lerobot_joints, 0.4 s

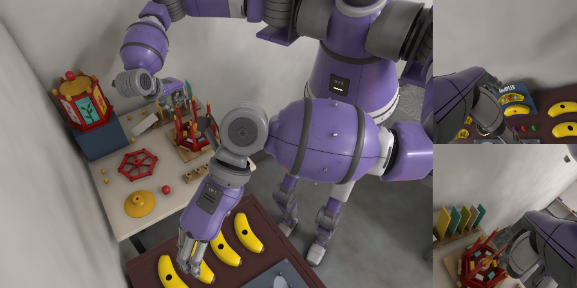R joints 113 73 -111 101 105 -115 -156, 293 -408 995, -12 -2 -99, -99 -9 12, 11, tips 14 34 121, 26 61 127, 5 60 125, -10 41 65. L joints 110 16 -84 80 -123 81 -115, 605 -7 1114, 0 0 -100, -100 0 0, 96, tips 15 12 123, 21 -106 124, 4 -106 125, -13 -107 122. Torso joints 488. Base. Camera 759 192 1632, -48 -46 -75, -61 79 -8
{"right_j1.pos": 112.9, "right_j2.pos": 72.8, "right_j3.pos": -110.8, "right_j4.pos": 100.6, "right_j5.pos": 104.9, "right_j6.pos": -114.6, "right_j7.pos": -156.2, "right_grip.pos": 12, "right_thumb_x.pos": 13.8, "right_thumb_y.pos": 34.0, "right_thumb_z.pos": 120.7, "right_index_x.pos": 26.4, "right_index_y.pos": 61.2, "right_index_z.pos": 127.3, "right_middle_x.pos": 5.2, "right_middle_y.pos": 59.6, "right_middle_z.pos": 125.1, "right_ring_x.pos": -10.1, "right_ring_y.pos": 40.5, "right_ring_z.pos": 65.3, "left_j1.pos": 110.4, "left_j2.pos": 16.3, "left_j3.pos": -83.7, "left_j4.pos": 80.4, "left_j5.pos": -122.5, "left_j6.pos": 80.7, "left_j7.pos": -115.1, "left_grip.pos": 100, "left_thumb_x.pos": 15.0, "left_thumb_y.pos": 12.0, "left_thumb_z.pos": 123.1, "left_index_x.pos": 21.1, "left_index_y.pos": -105.7, "left_index_z.pos": 124.2, "left_middle_x.pos": 3.9, "left_middle_y.pos": -106.2, "left_middle_z.pos": 125.3, "left_ring_x.pos": -12.6, "left_ring_y.pos": -106.9, "left_ring_z.pos": 121.5, "t1.pos": 488.1, "forward.pos": 0.0, "left.pos": 0.0, "turn_left.pos": 0.0}

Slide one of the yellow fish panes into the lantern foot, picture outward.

{"right_j1.pos": 117.9, "right_j2.pos": 79.9, "right_j3.pos": -112.7, "right_j4.pos": 90.2, "right_j5.pos": 117.7, "right_j6.pos": -112.6, "right_j7.pos": -141.6, "right_grip.pos": 20, "right_thumb_x.pos": 13.9, "right_thumb_y.pos": 29.5, "right_thumb_z.pos": 122.6, "right_index_x.pos": 25.3, "right_index_y.pos": 63.6, "right_index_z.pos": 126.6, "right_middle_x.pos": 4.9, "right_middle_y.pos": 64.0, "right_middle_z.pos": 126.1, "right_ring_x.pos": -10.0, "right_ring_y.pos": 40.6, "right_ring_z.pos": 65.6, "left_j1.pos": 110.5, "left_j2.pos": 16.4, "left_j3.pos": -83.7, "left_j4.pos": 80.5, "left_j5.pos": -122.5, "left_j6.pos": 80.8, "left_j7.pos": -115.0, "left_grip.pos": 100, "left_thumb_x.pos": 15.0, "left_thumb_y.pos": 12.0, "left_thumb_z.pos": 123.1, "left_index_x.pos": 21.1, "left_index_y.pos": -105.7, "left_index_z.pos": 124.2, "left_middle_x.pos": 3.9, "left_middle_y.pos": -106.2, "left_middle_z.pos": 125.3, "left_ring_x.pos": -12.6, "left_ring_y.pos": -106.9, "left_ring_z.pos": 121.5, "t1.pos": 487.6, "forward.pos": 0.0, "left.pos": 0.0, "turn_left.pos": 0.0}
